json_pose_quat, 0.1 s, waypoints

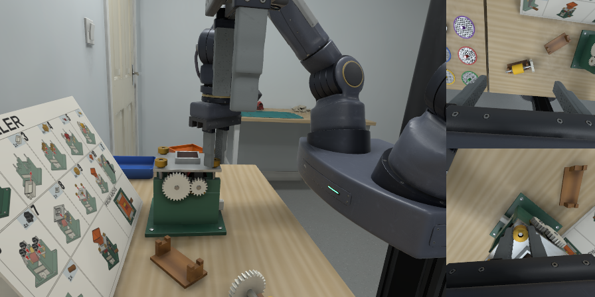R 410 -22 158, 0 0 -100, 74 67 0, 23. L 438 269 325, 0 0 -100, 0 -100 0, 110. Base. Camera 490 553 345, -16 -95 -27, -99 15 6
{"right": {"position": [0.410, -0.022, 0.158], "rotation": [0.001, -0.404, -0.915, -0.001], "gripper": 0.023}, "left": {"position": [0.438, 0.269, 0.325], "rotation": [0.000, 1.000, 0.000, -0.001], "gripper": 0.110}, "base": [0.000, 0.000, 0.000]}

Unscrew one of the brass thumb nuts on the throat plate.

{"right": {"rotation": [0.002, -0.063, -0.998, -0.001], "gripper": 0.012}, "base": [0.000, 0.001, 0.000]}
